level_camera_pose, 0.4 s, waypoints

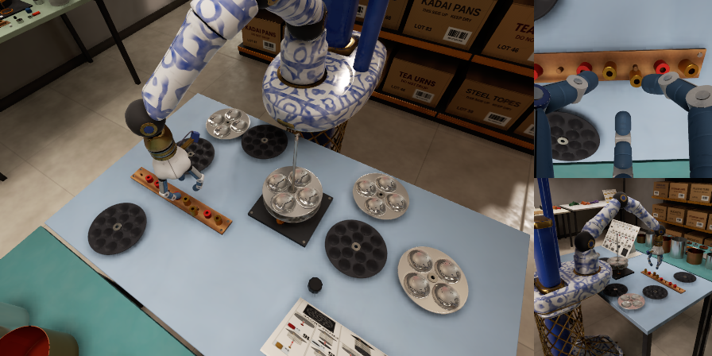R -243 626 420, 3 100 2, 44 0 -90, 46, tips 0 -35 146, 25 15 146, -25 15 146. Base. Camera 1515, -2 82 58, 100 3 0
R439657355503600502544500410046t500500500i500500500m500500500 B500500500

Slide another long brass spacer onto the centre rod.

R434667356500600501539501408044t500505500
